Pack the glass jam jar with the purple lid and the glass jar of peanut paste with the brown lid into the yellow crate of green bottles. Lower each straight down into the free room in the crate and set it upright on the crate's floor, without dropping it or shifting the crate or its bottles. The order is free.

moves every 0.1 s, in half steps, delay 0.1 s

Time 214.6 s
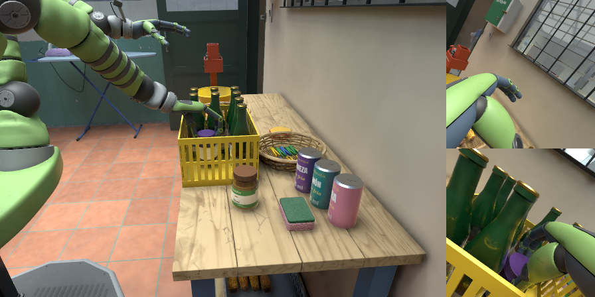C526 R483596466533594506592467519062t514503646i523580644m506580644e411496385 L461522510588535468461515409118t515527641i523390644m506390644e314471512

R499520497
R499508497
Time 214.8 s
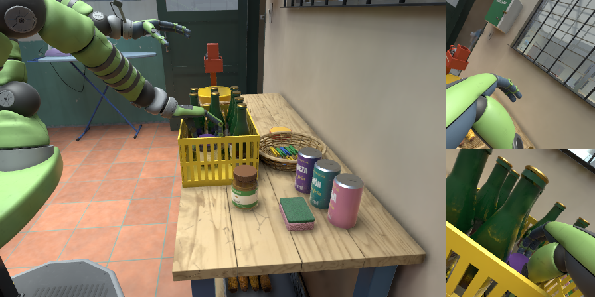C526 R483599466533594506592467519062t514503646i523580644m506580644e412497385 L461522510588535468461515409118t515527641i523390644m506390644e314471512

hold
hold
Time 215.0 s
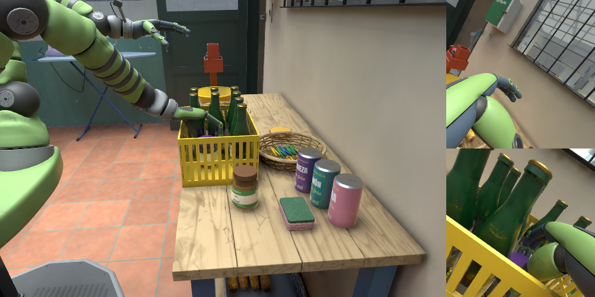C526 R483599466533594506592467519062t514503646i523580644m506580644e412497385 L461522510588535468461515409118t515527641i523390644m506390644e314471512

R499500497t501518502i499485498m500493499
Rt501507501i499494499m500497499
Rt500499500i500501500m500501500
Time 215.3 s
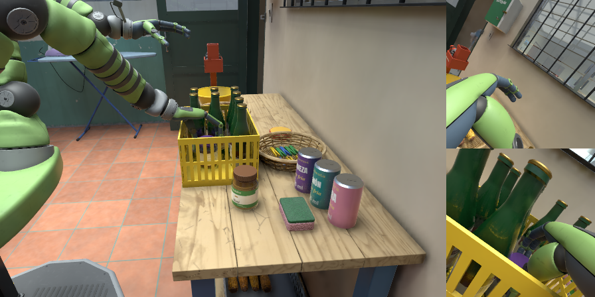C526 R483599466533594506592467519063t514502646i523580644m506580644e412497385 L461522510588535468461515409118t515527641i523390644m506390644e315471512

Rt500499500
Rt500499500i500501500m500502500
Rt500498500i500502500m500502500
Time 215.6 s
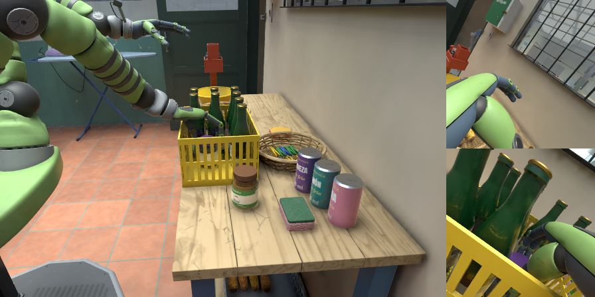C526 R483599466533594506592467519066t515501646i523582644m506582644e412497385 L461522510588535468461515409118t515527641i523390644m506390644e315471512

Rt500495499i500505500m500505500
Rt500494499i500505500m500505500
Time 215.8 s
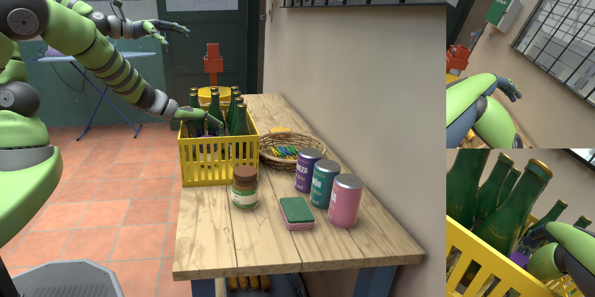C526 R483599466533594506592467519069t515500646i523584644m506583644e412497385 L461522510588535468461515409118t515527641i523390644m506390644e315471512

Rt500496499
Ri500501500
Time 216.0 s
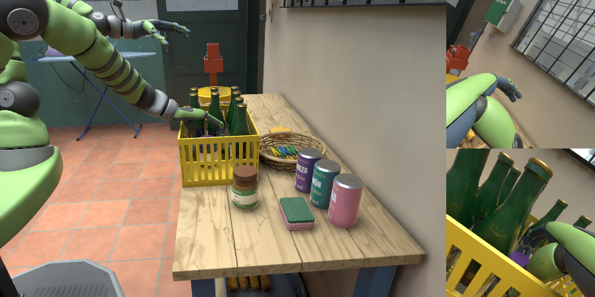C526 R483599466533594506592467519076t515495645i523587644m506587644e412497385 L461522510588535468461515409118t515527641i523390644m506390644e315471512

hold
Rt501499499
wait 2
R497496497
R497484497
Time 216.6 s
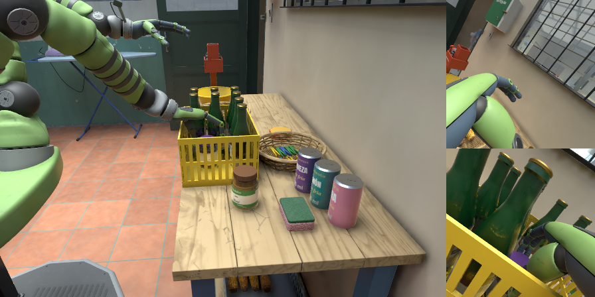C526 R483599466533594506592467519078t515494644i523588644m506587644e412497385 L461522510588535468461515409118t515527641i523390644m506390644e315471512

R499468497
R498442499
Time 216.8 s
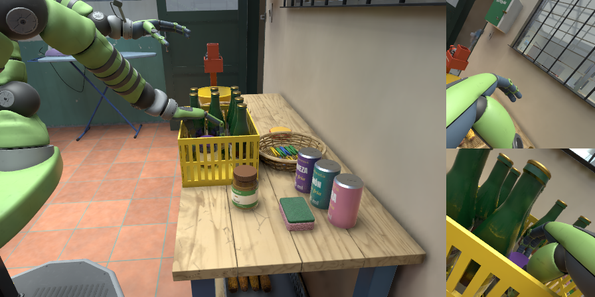C526 R483597466533594506592467519078t515494644i523588644m506587644e411496385 L461522510588535468461515409118t515527641i523390644m506390644e315471512

R498420499
R498396499
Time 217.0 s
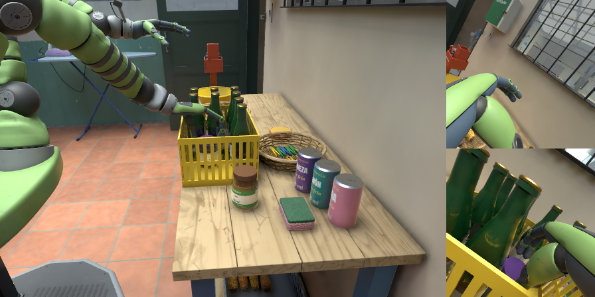C526 R483591466533594506592467519078t515494644i523588644m506587644e409494383 L461522510588535468461515409118t515527641i523390644m506390644e315471512

R499378497t500498500i500502500m500502500
R500368494498504499500t500494499i500506500m500506500e463458467
